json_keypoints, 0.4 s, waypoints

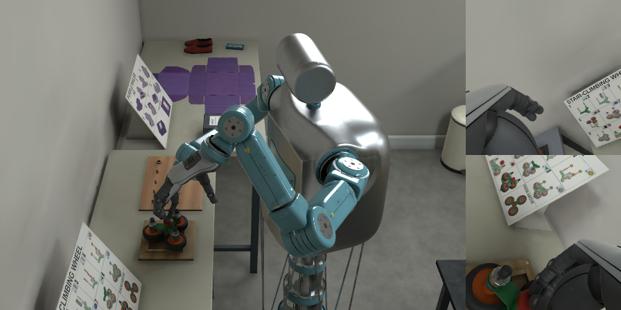R 423 -205 103, 0 0 -100, 94 34 0, 0, tips 16 42 122, 23 53 124, 6 53 124. L 464 328 592, 0 0 -100, -100 0 0, 96, tips 15 12 123, 21 -106 124, 4 -106 125. Base. Camera 668 1327 1437, -24 -78 -58, -96 29 0
{"right": {"points": [423.4, -205.1, 223.1, 413.5, -208.4, 103.1, 432.3, -201.6, 103.1], "thumb": [15.8, 42.2, 122.2], "index": [22.9, 53.3, 124.4], "middle": [6.3, 53.1, 123.8]}, "left": {"points": [464.1, 327.8, 712.5, 406.1, 327.7, 592.5, 522.1, 327.8, 592.5], "thumb": [15.2, 12.0, 123.1], "index": [21.2, -105.7, 124.2], "middle": [4.1, -106.2, 125.3]}, "base": [0.0, 0.0, 0.000]}

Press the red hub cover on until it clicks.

{"right": {"points": [423.5, -205.2, 215.1, 411.3, -209.3, 95.2, 434.6, -200.8, 95.1], "thumb": [15.2, 36.7, 124.6], "index": [24.0, 56.8, 125.4], "middle": [6.3, 56.7, 125.2]}}
